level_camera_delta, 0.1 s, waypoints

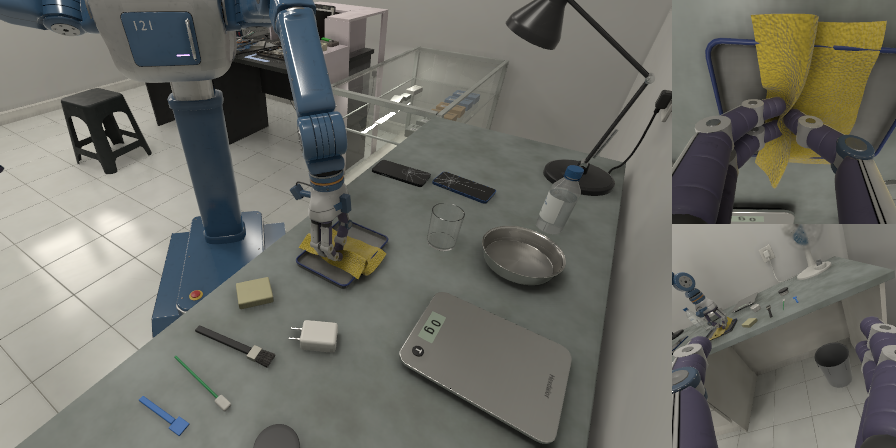R -646 365 532, 83 11 -54, -54 37 -76, 126, tips 0 -75 146, 12 74 147, -12 74 147. L 6 488 546, 11 99 -6, 56 -1 83, 0, tips 0 8 145, 12 -7 145, -12 -7 146. Camera 1316, 1 61 79, 100 -2 0

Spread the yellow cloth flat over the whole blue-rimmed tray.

R500500500500500500500i500500500m500500500 L500504499510499485500t500500500i500501500m500501500
